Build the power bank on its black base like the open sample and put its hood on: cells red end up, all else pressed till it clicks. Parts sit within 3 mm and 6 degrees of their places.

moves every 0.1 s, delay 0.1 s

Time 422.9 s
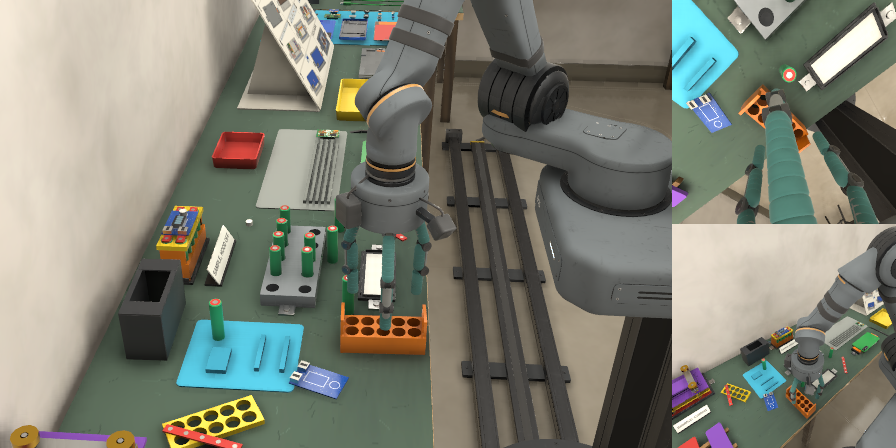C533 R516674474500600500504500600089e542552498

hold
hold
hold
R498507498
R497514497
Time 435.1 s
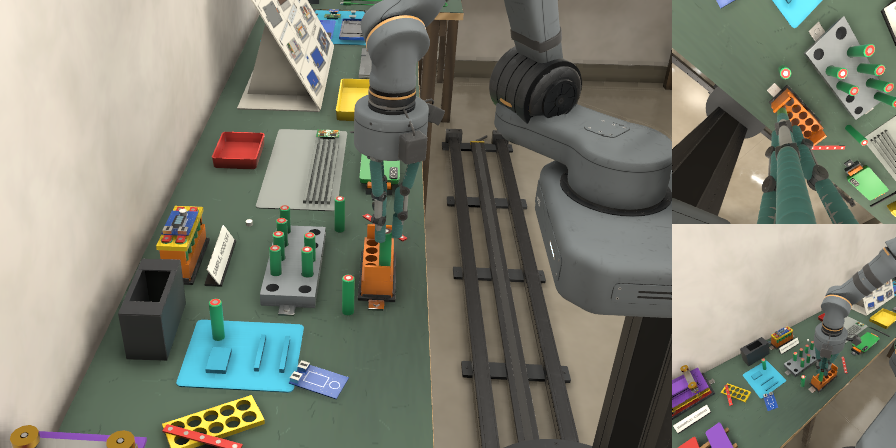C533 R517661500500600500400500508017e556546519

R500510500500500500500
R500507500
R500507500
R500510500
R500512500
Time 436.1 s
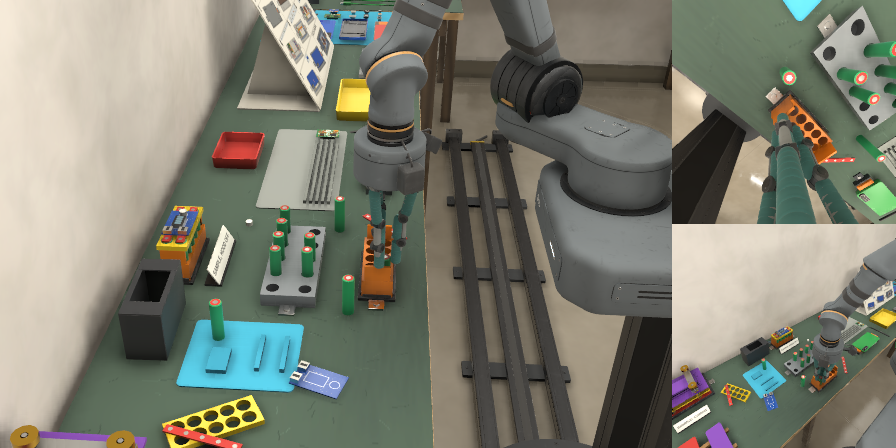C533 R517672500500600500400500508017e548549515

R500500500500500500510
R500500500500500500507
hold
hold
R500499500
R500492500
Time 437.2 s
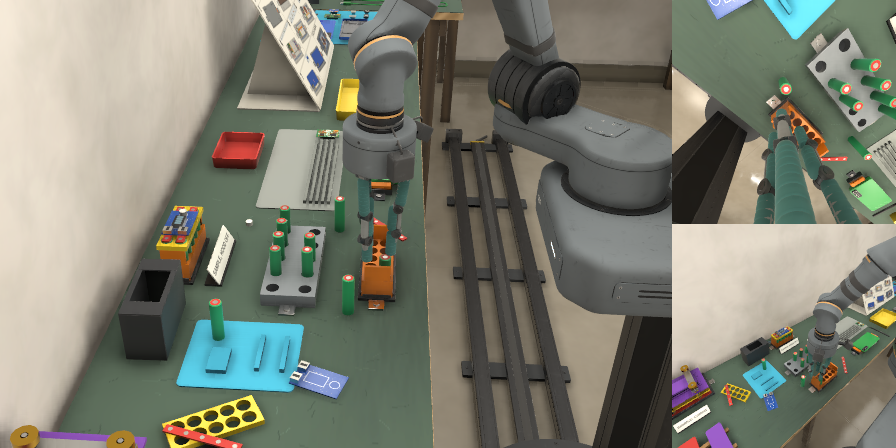C533 R511665495500600500400500508030e548549514

R483504486
R494508494
R499507499
hold
hold
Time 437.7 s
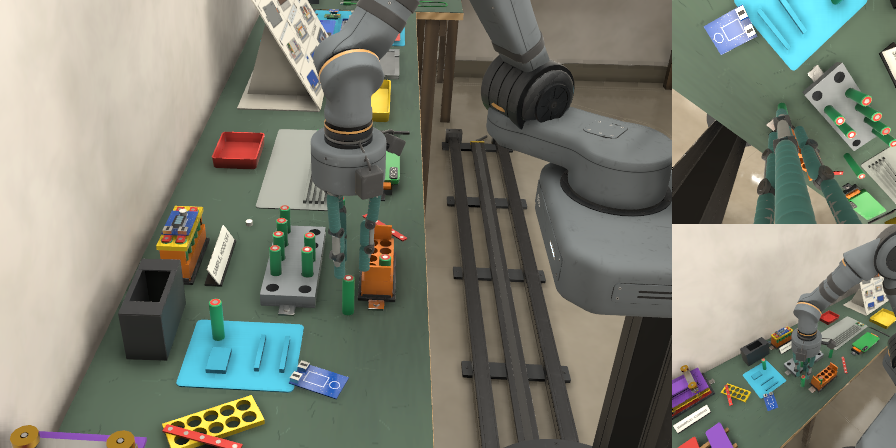C533 R503667489501600500400501508030e540552508

hold
R500505501500501500500
R500510501
R500511501
R500510500
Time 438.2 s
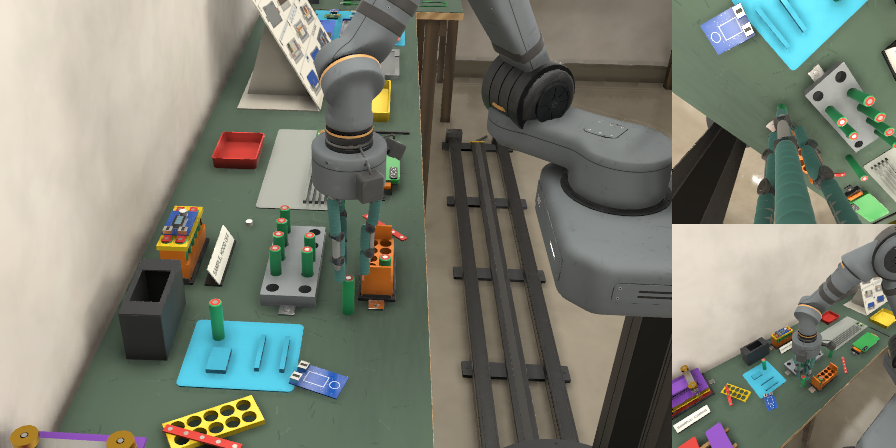C533 R503669489500600500400500509030e539552508

R500508500
R500506500500500501470
hold
R500501500
R500501500
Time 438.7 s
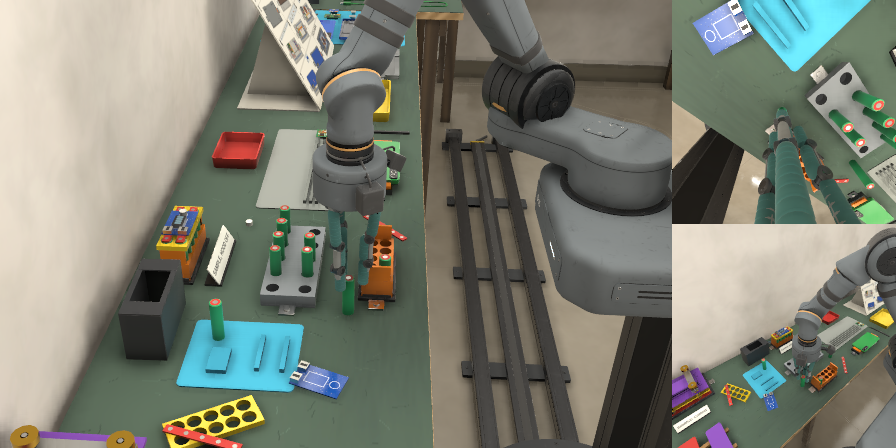C533 R503673489500600500400500509024e537554506

hold
hold
hold
hold
R500499500
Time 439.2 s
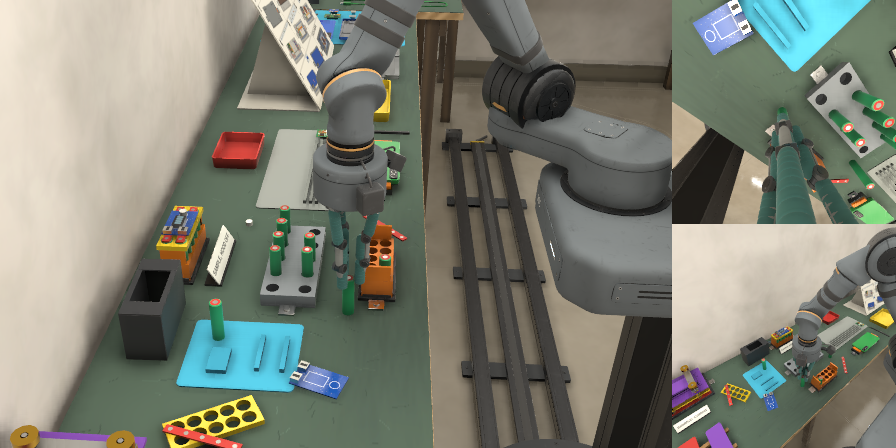C533 R503673489500600500400500509017e537554506

R500493500
R500483500
R500468501
R502457503
R509457513
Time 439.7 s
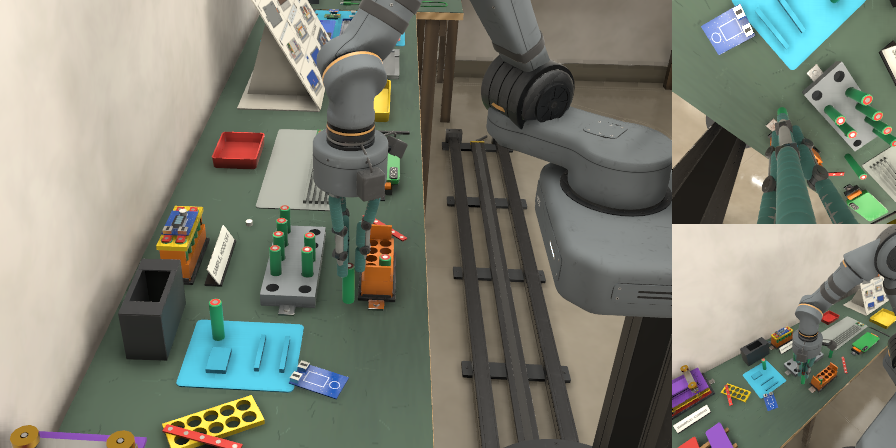C533 R503663489499600500400499509017e545549511

R517464524500500499500
R523476534
R527489539
R524504535
R519516527
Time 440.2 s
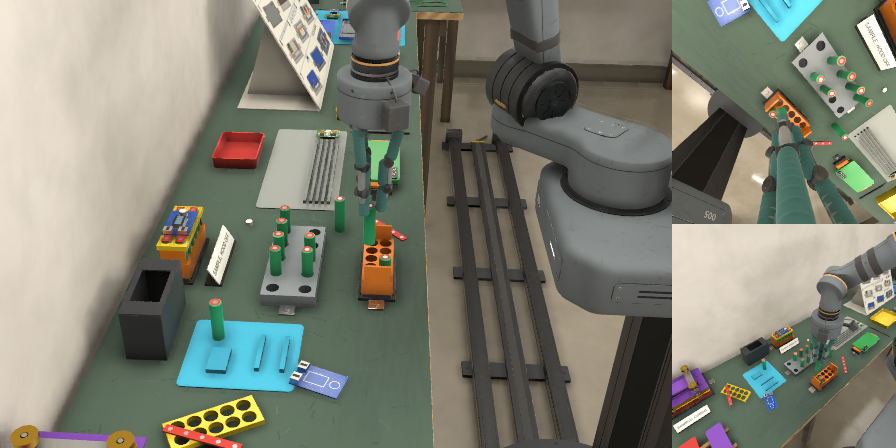C533 R513649503499600499400499509017e560544522

R511525516
R505529507
R502523502
R500514501
R500507501
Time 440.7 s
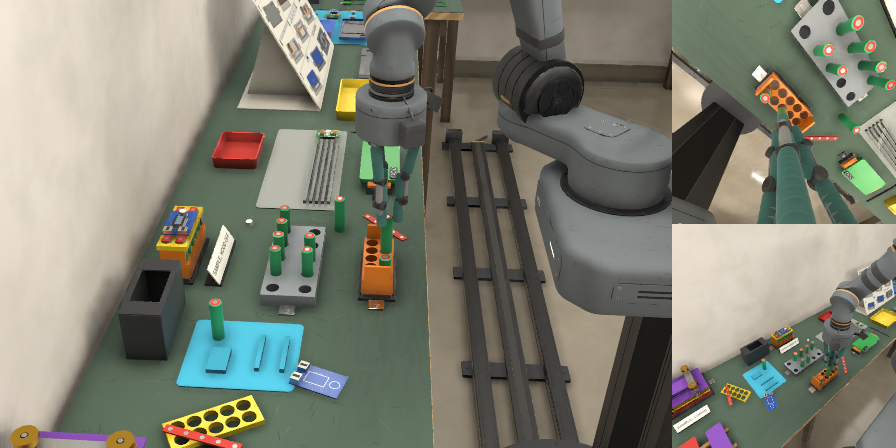C533 R518661511500600500400500509017e558545524

hold
hold
R500499499
R500500499
R500502500
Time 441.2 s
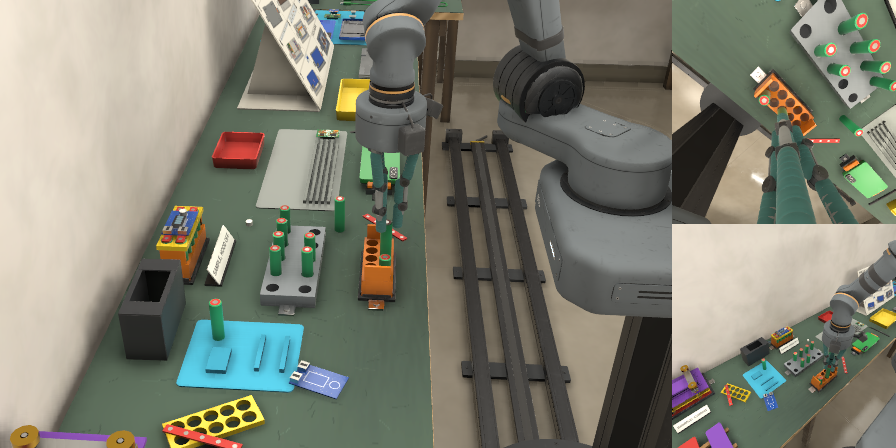C533 R518663511500600500400500509017e557546523

R500505500e498504502
R500507500
R500507500
R499509500
R500512500
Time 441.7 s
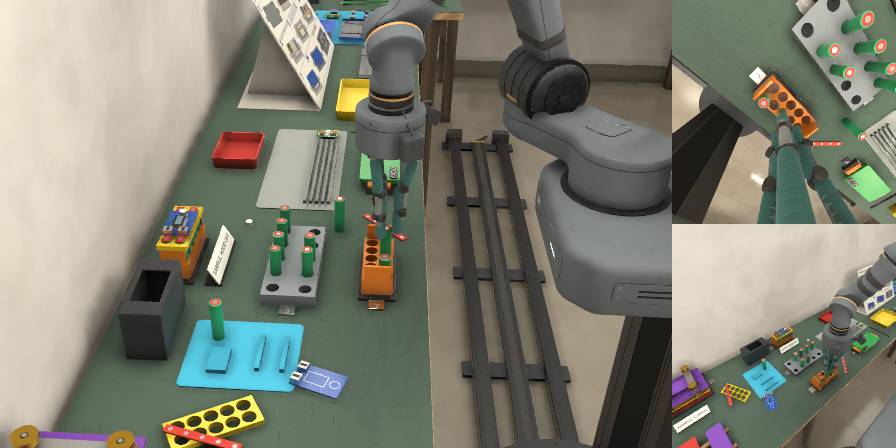C533 R518667511500600500400500509017e554548523

R500512500
R500510500
R500506500
hold
hold
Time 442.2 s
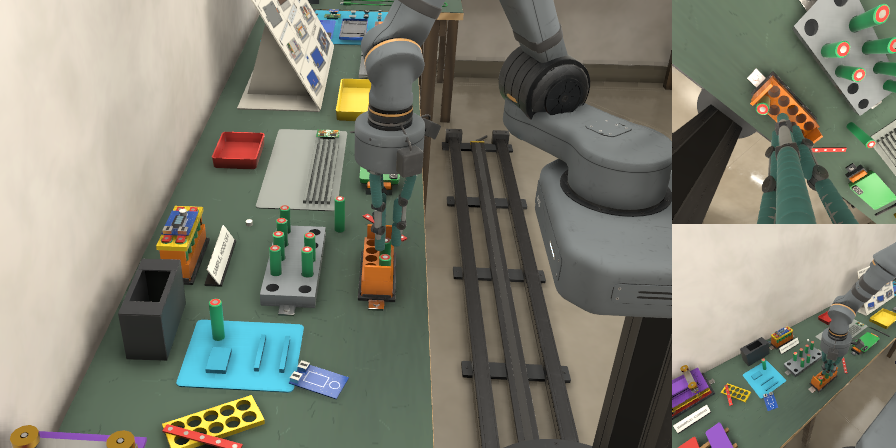C533 R518672511500600500400500509017e550549522

R500499500500500500510
R500500500500500500507
R500500500
hold
R500499500
R500493500
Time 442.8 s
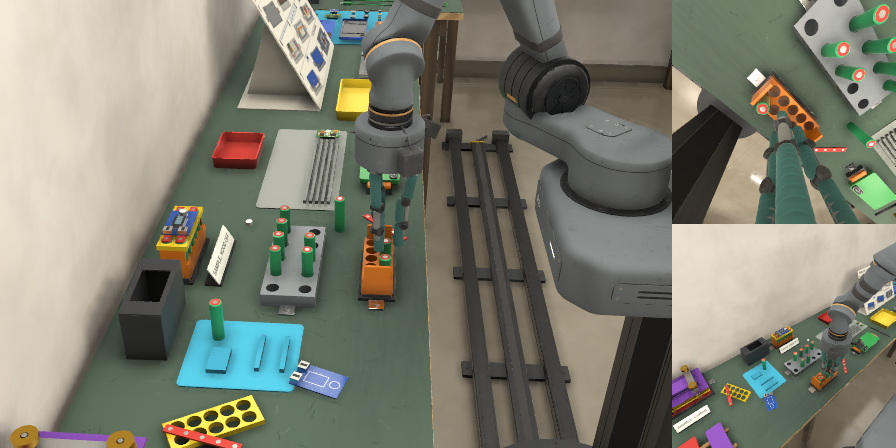C533 R518671511500600500400500509024e550549522

R498486502500500500506
R492485516
R485489530
R480493539
R478496543
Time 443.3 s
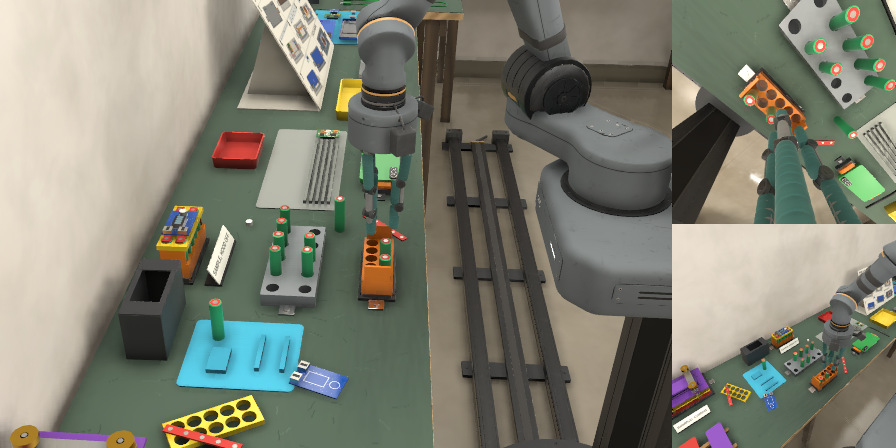C533 R514665520500600499400500509030e553548528

R477497544
R478498543
R480500538
R484503530
R491507518e494508510
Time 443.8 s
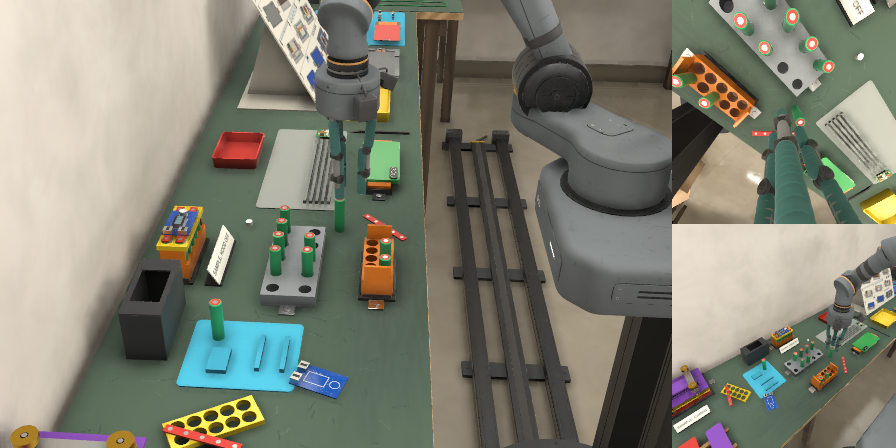C533 R503664541501600499400501509030e547552536

R496509507
hold
R500501499500500501500
R500500499
hold
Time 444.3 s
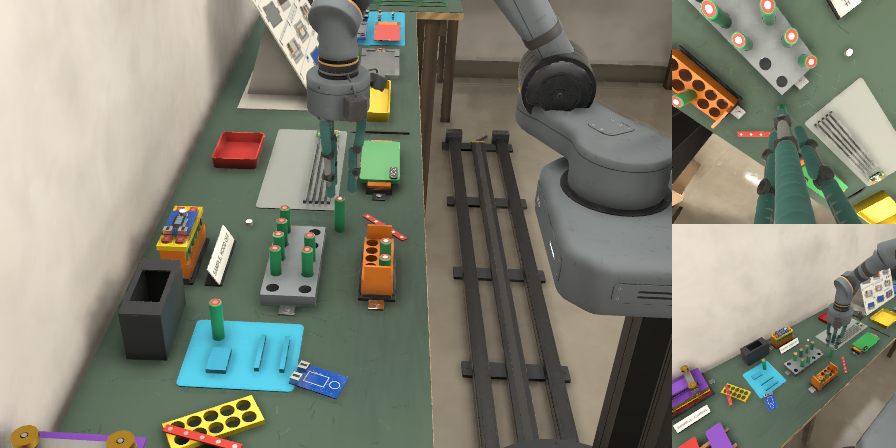C533 R500667546500600500400500509030e545554539

R500501500
R501505501
R501510502501499500500
R501512502
R501511501
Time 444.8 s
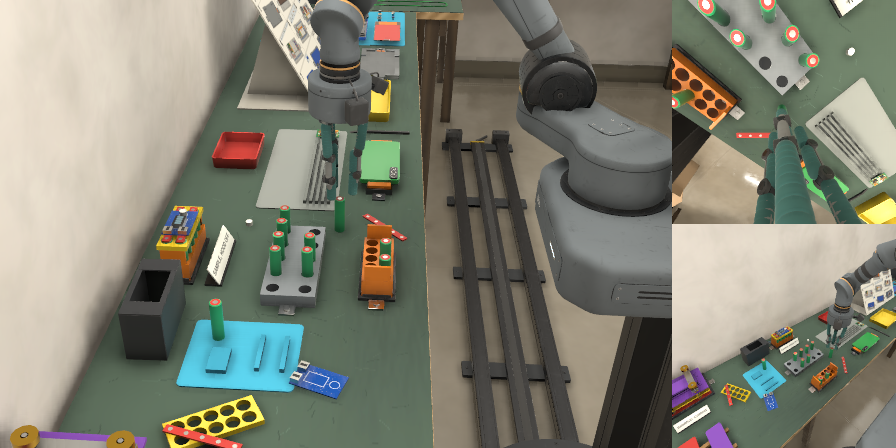C533 R501670546500600500400500508030e543556539

R500509500
R500506500500500500470
R500503500
R500501500
hold
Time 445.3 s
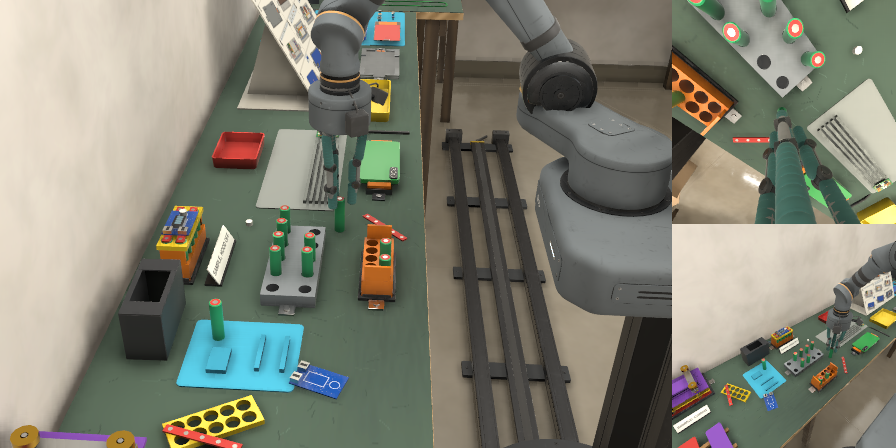C533 R501674547500600500400500508022e541557540

hold
hold
hold
hold
hold
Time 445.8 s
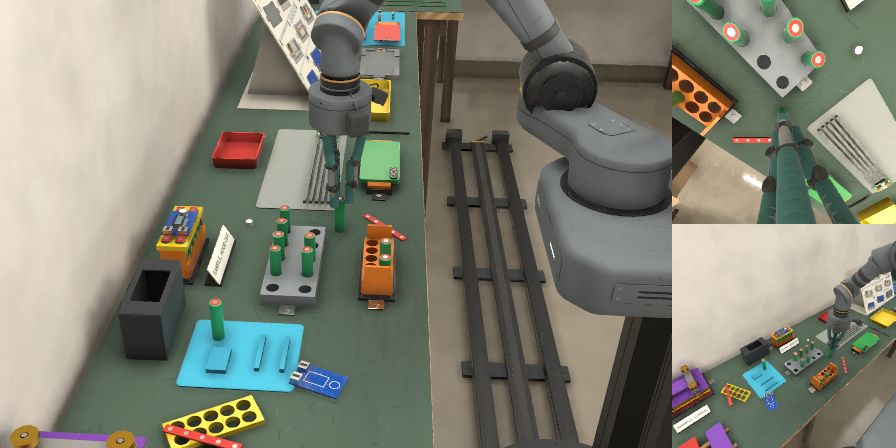C533 R501674547500600500400500508017e541557540

R500493500
R501485498
R507477490
R515472482
R522472474
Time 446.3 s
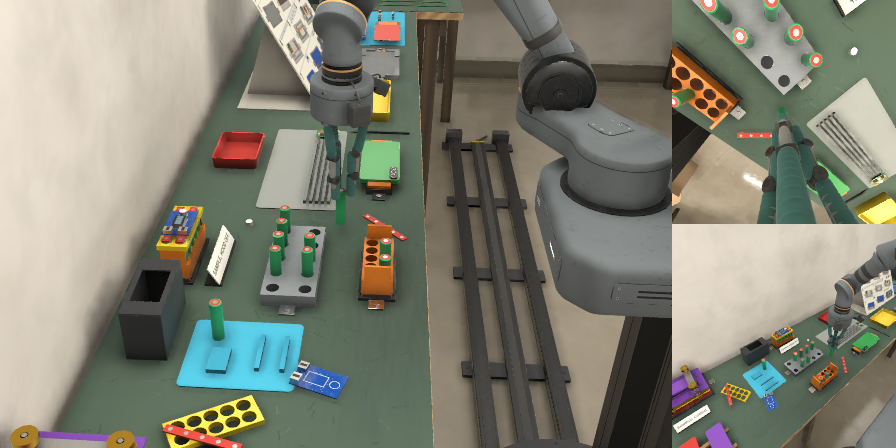C533 R503666544499600500400499508017e549552537

R525475469
R526477467
R526479468
R522491473
R516504480
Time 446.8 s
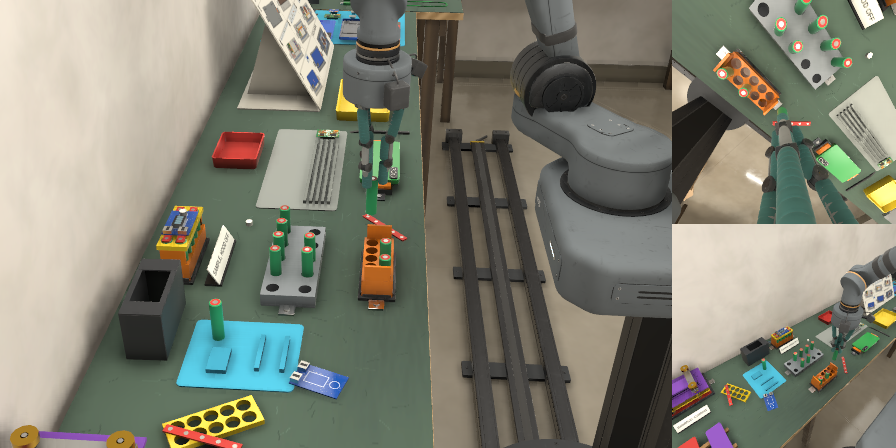C533 R515653528499600501400499508017e564545531

R508510489
R503510496
R501506499
hold
hold
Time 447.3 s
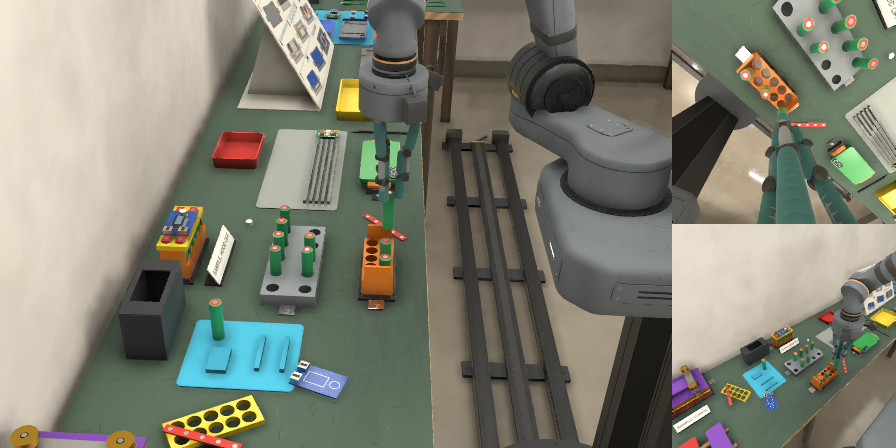C533 R520657523500600500400500508017e565545530

R499504500
R498509499
R499514499
R500516499
R500513500
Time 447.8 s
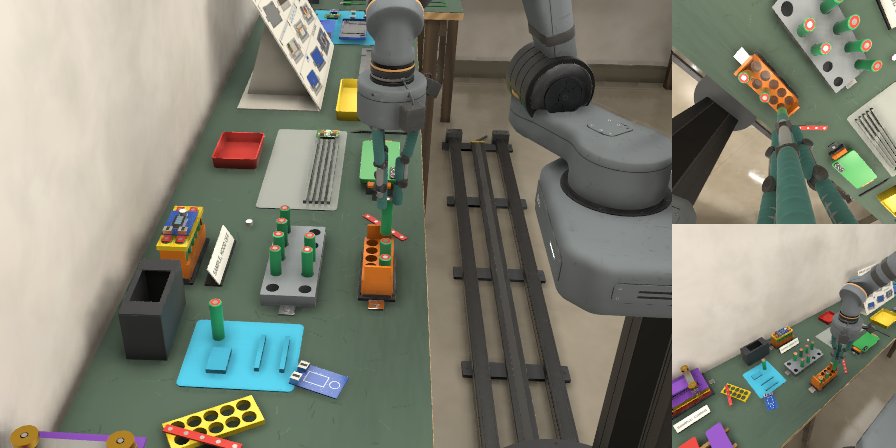C533 R519661522500600500400500508017e561546529

R500509500
R500507500
R500507500
R500510500
R500513500
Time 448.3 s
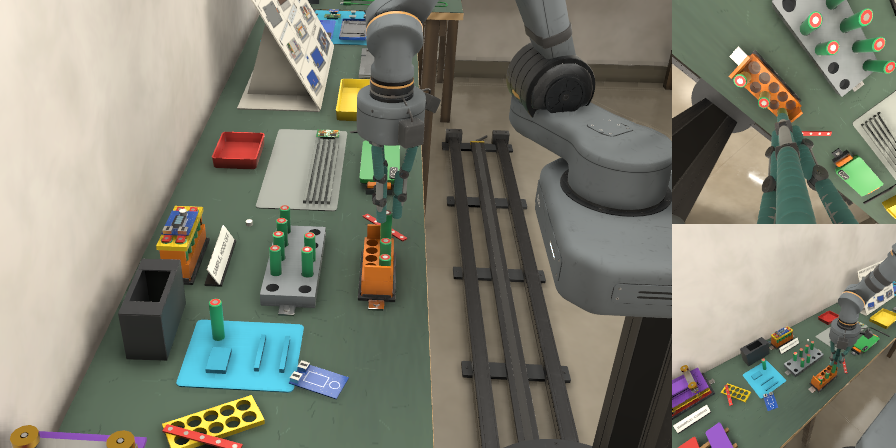C533 R519666522500600500400500508017e557547528

R500512500
R500509500
R500504500
R500501500
hold
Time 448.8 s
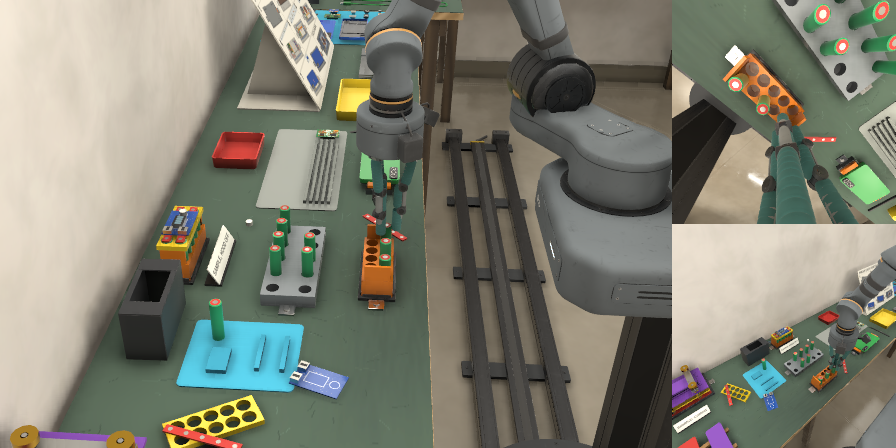C533 R519672522500600500400500508017e552549528

hold
R500500500500500500510
R500500500500500500507
hold
hold
R500495500
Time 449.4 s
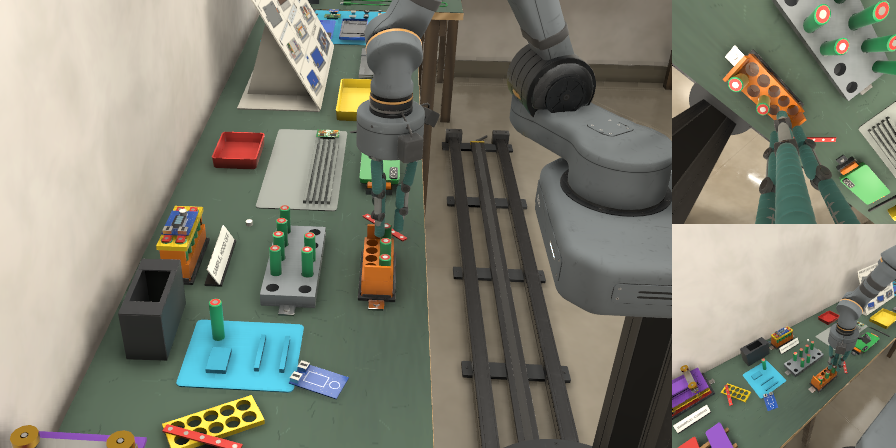C533 R519672522500600500400500508024e552549528

R500487500
R491484493500500500506
R475488481
R463493472
R458497468
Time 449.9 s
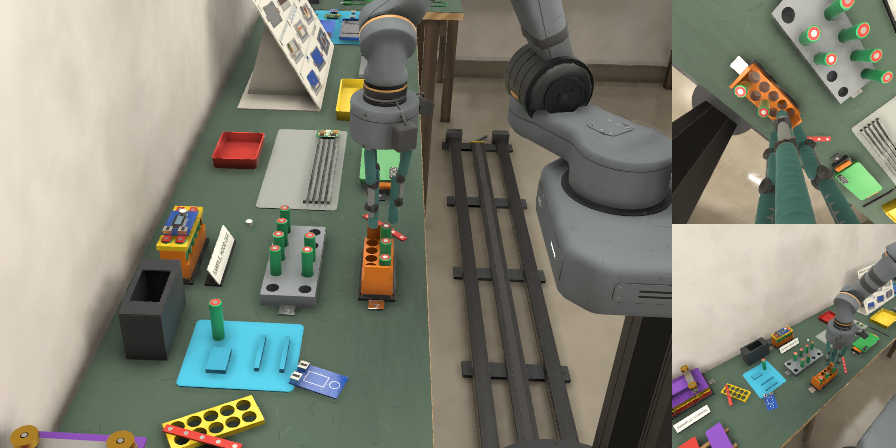C533 R512666517500600500400500508030e550549524

R458497468
R458497468
R457498467
R457498467
R457498468
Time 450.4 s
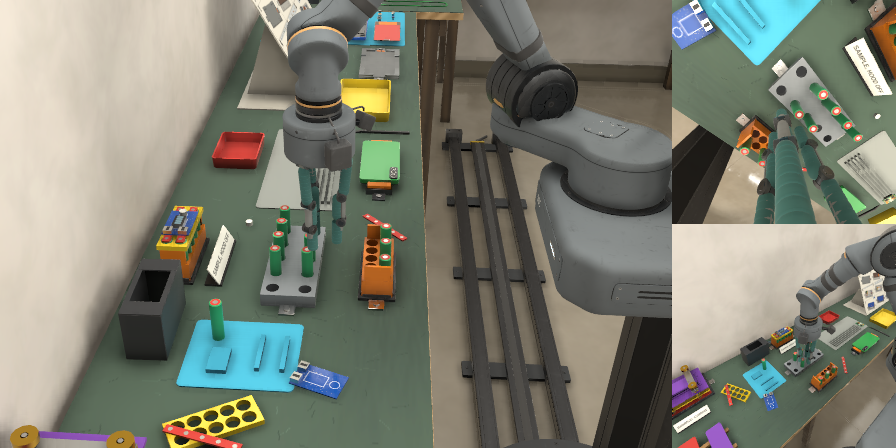C533 R488664499501600500400501508030e531555511

R458498468
R458497467500501502500
R457497467
R460499470
R465501474
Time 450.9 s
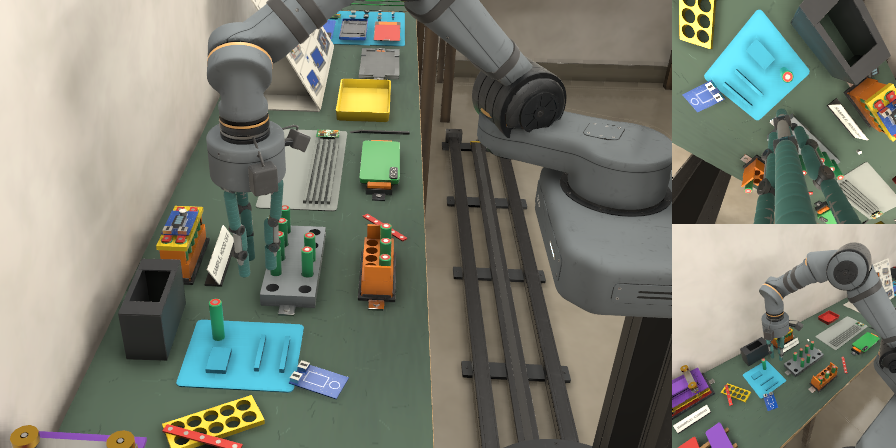C533 R467663482500600500400500509030e517563500

R474504481
R487509490
R496509497
R499504501499500501500
R499500501
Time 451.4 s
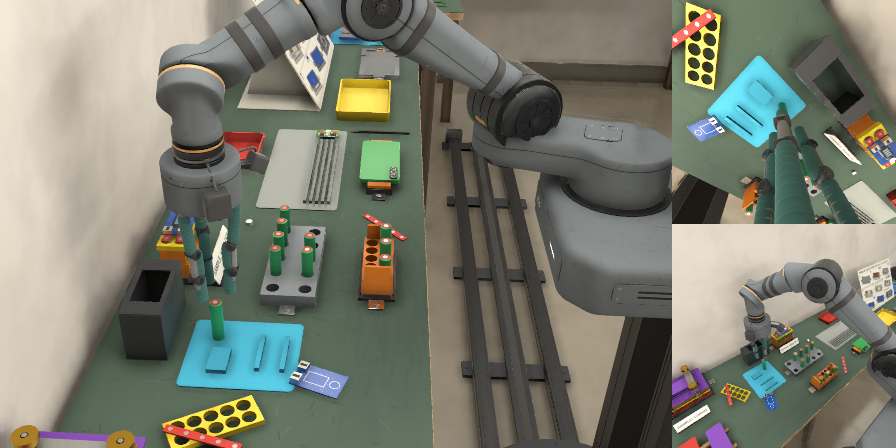C533 R456666474500600500400500509030e509572492

hold
hold
R500505500
R500511501500499500500
R500513501e497508502
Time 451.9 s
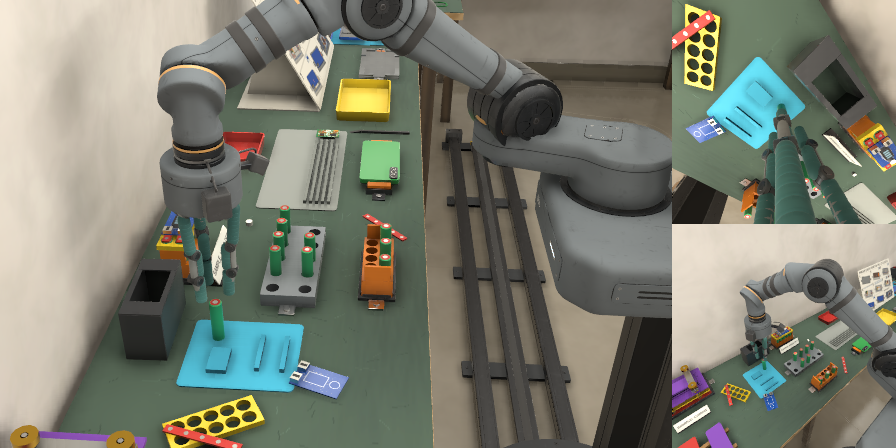C533 R456667474499600500400499509030e508572492

R500512500
R500509500
R500506500500500500470
R500504500
hold
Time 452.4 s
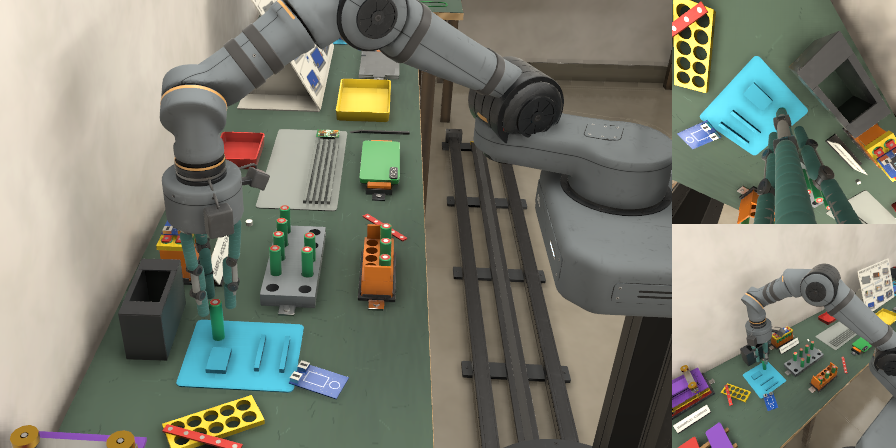C533 R456673474500600500400500508027e507575492

hold
hold
hold
hold
hold
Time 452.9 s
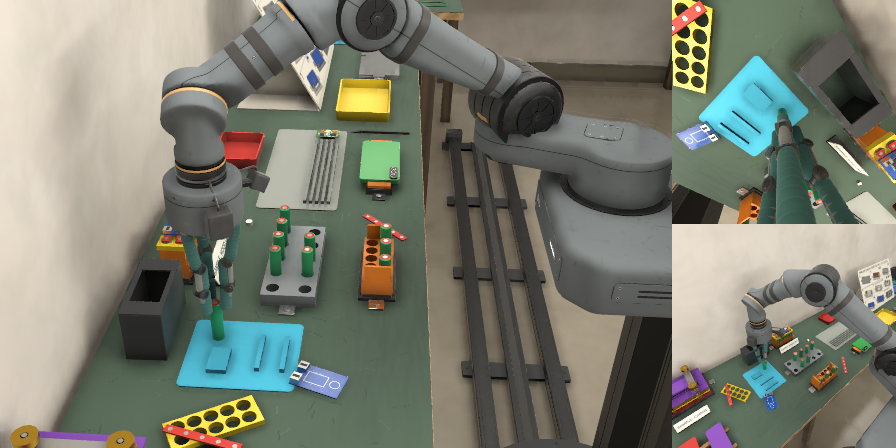C533 R456673474500600500400500508017e507575492

R500499500
R501493501
R505486503
R520486512
R535490521
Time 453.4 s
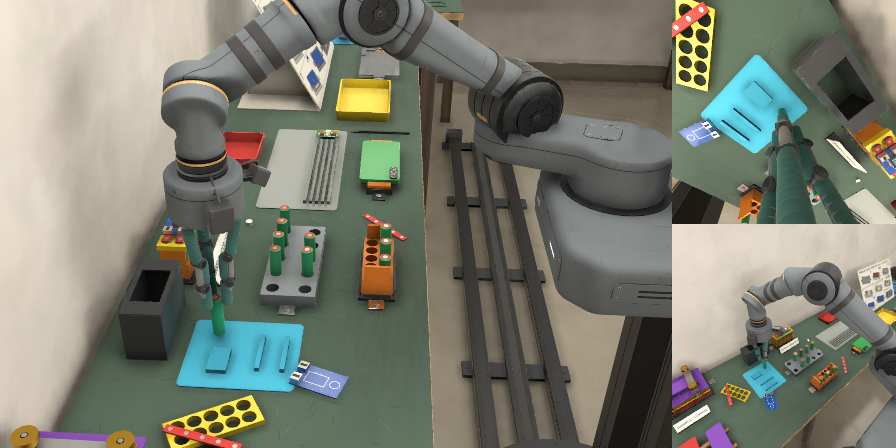C533 R457670475499600500400499508017e508573493

R543491525
R544492525
R544493525
R544493525500500498500
R544492526
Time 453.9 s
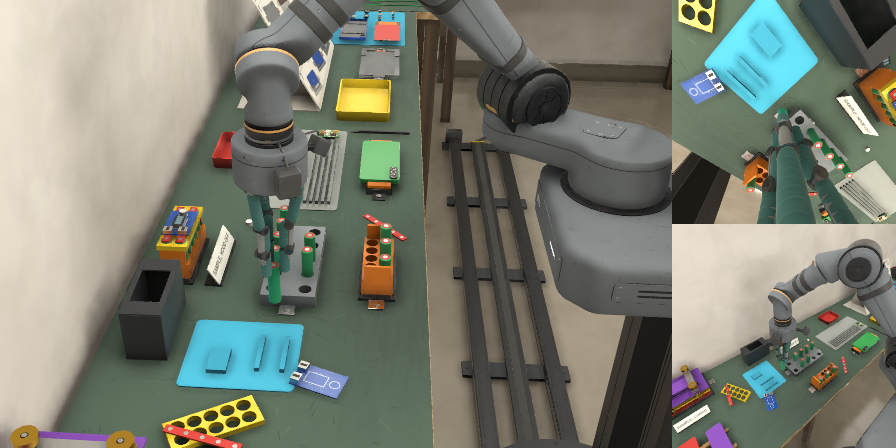C533 R479665487498600500400498508017e526559505

R544492526
R545493526
R544494525
R538496522
R531499518
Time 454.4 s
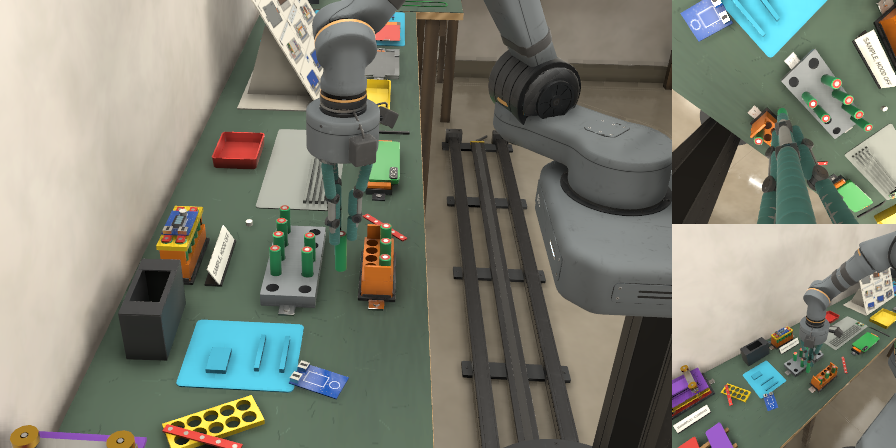C533 R503661502499600500400499508017e546549518

R519505510
R507508504
R501506501
hold
R500500500
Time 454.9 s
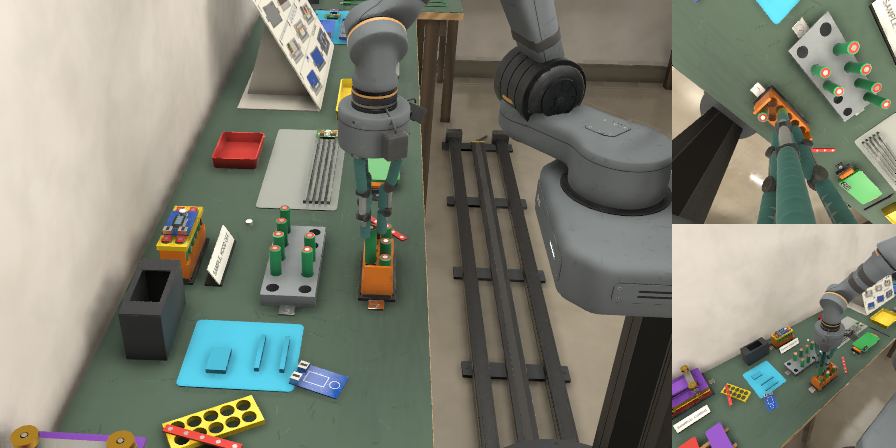C533 R512663507500600500400500508017e552548521

hold
R500501499
R501502498499500501500
R502504498
R501506499499500501500
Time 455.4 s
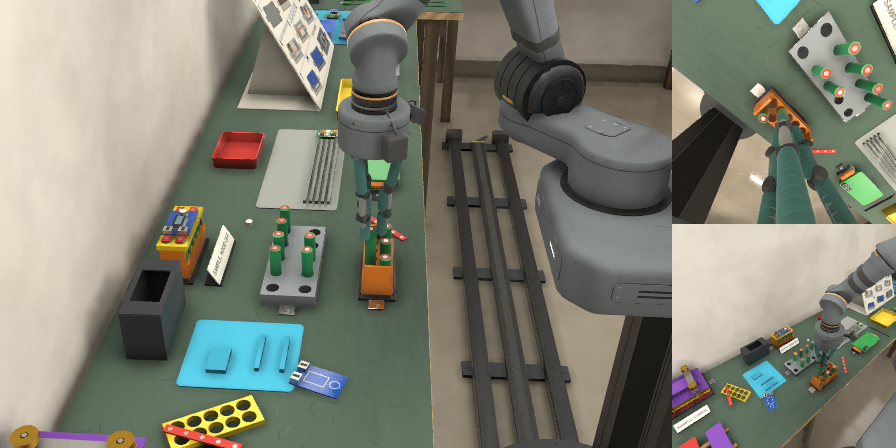C533 R512664507500600499400500508017e552548521

R500508499
R500510500
R500512500
R500513500
R500511500
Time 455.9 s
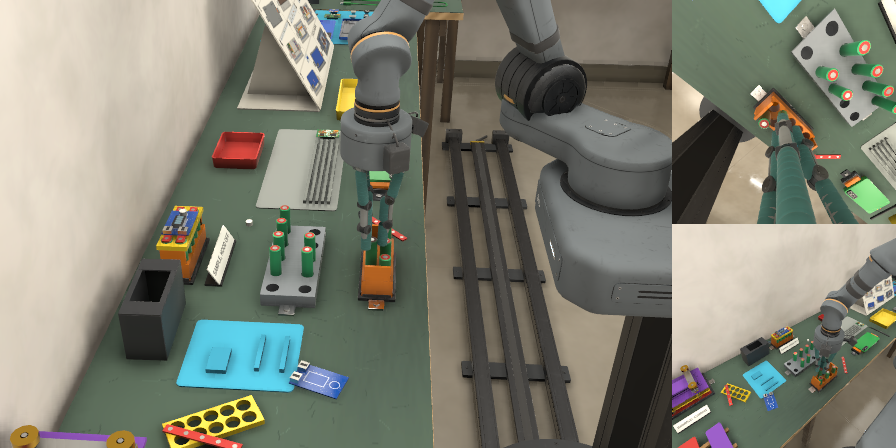C533 R512669506499600498400499508017e549549520

R500506500
hold
R500500500
hold
R500500500500500500510
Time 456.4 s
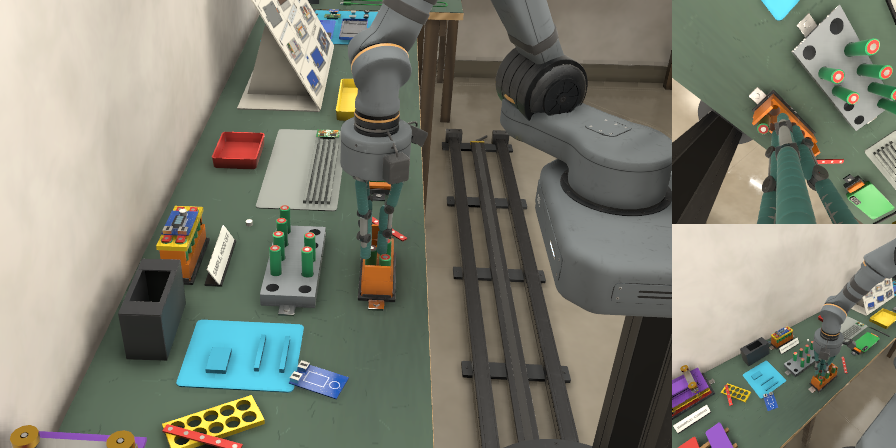C533 R512672506499600498400499508017e546550519

R500500500500500500507
hold
hold
R500499500
R500493500
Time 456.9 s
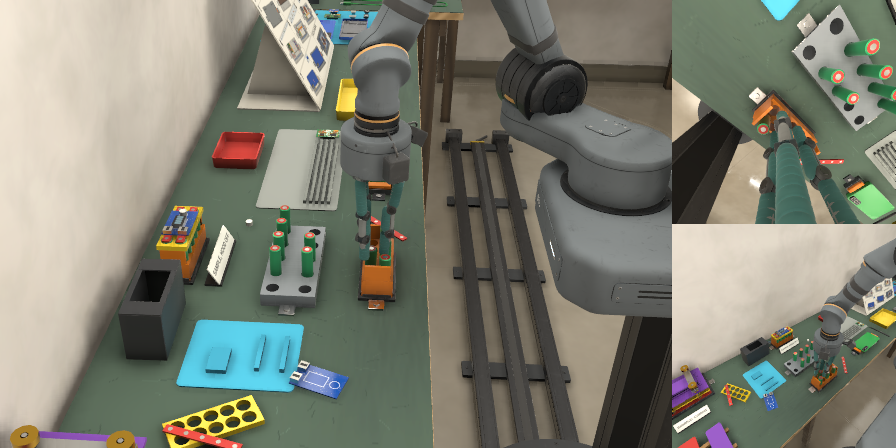C533 R512672506499600498400499508024e546550519

R498485500500500500506
R488479500
R476478500501500499500
R463486499
R454496499
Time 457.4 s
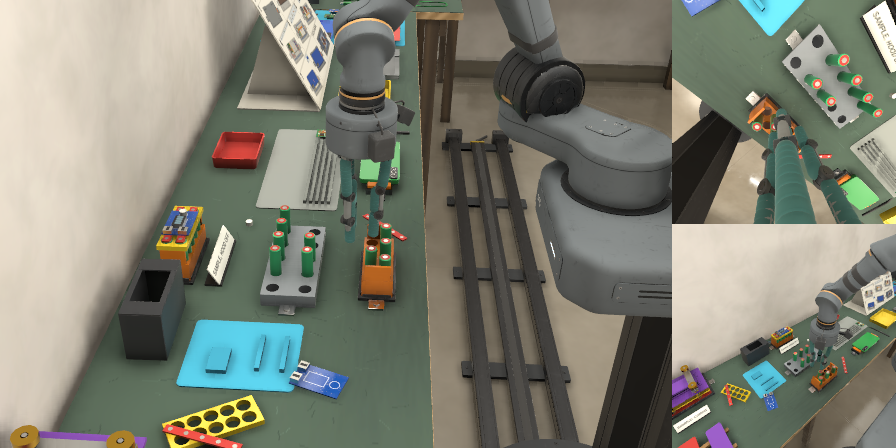C533 R505663506499600499400499508030e548549520

R457503500501500499500
R466506500e473515495
R480508500e485511498
R493509500
R499506500
